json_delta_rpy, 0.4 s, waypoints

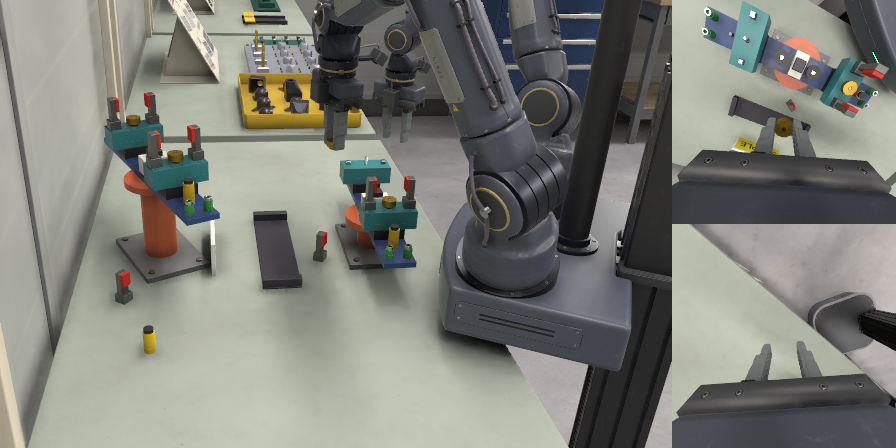R 393 -360 972, 0 0 -100, -96 27 0, 36. L 408 8 1077, 0 1 -100, -75 66 0, 23. Base. Camera -13 1175 1536, 30 -84 -45, -93 -35 4

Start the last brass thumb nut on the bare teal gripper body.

{"right": {"position": {"x": 0.1, "y": -0.4, "z": 0.0}}, "left": {"position": {"x": -17.0, "y": -99.7, "z": -18.5}, "rotation": {"roll": -0.1, "pitch": -0.2, "yaw": 8.5}, "grip": 0.00}, "base": {"forward": 0.0, "left": 0.1, "turn_left": 0.0}}
